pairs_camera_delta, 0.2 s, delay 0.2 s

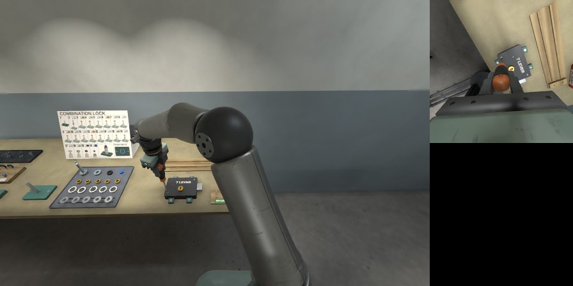R -235 120 690, -2 75 66, 33 -62 71, 31. Camera 750, 0 -76 -65

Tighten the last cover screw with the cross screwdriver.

position x=+0 y=-4 z=-3 rotation rx=-0.1 ry=-1.3 rz=-1.1 grip=-9
